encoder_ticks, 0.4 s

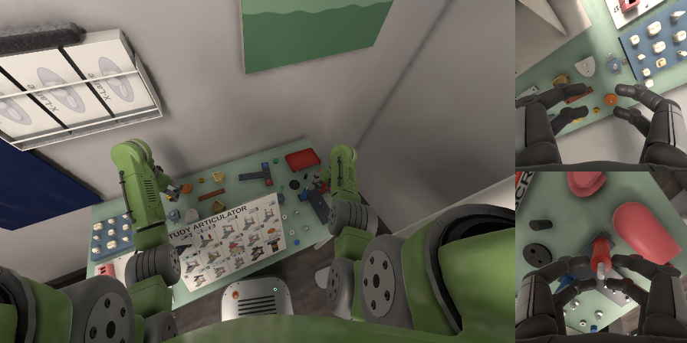R joints 23 4 56 21 29 -97 128, 513 -385 867, 0 0 -100, -53 -85 0, 26, tips 18 -21 131, 18 21 131, -18 14 129, -18 -14 129. L joints 14 -12 60 66 117 152 -3, 476 298 1017, 0 0 -100, 26 97 0, 35, tips 18 25 131, 18 -26 130, -18 -26 130, -18 26 131. Torso joints 840. Base. Head -7 56. Camera 104 -9 1675, 56 -7 -83, -12 -99 0
2315,2090,2683,2290,2383,950,3501,26,18,-21,131,18,21,131,-18,14,129,-18,-14,129,2210,1909,2733,2804,3375,3775,2019,35,18,25,131,18,-26,130,-18,-26,130,-18,26,131,840,0,0,2048,1970,2681

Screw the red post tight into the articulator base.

2335,2113,2629,2336,2393,926,2937,30,18,-24,131,18,23,131,-18,22,130,-18,-22,130,2210,1909,2732,2804,3375,3775,2019,35,18,25,131,18,-26,130,-18,-25,130,-18,26,131,840,0,0,2048,1970,2681
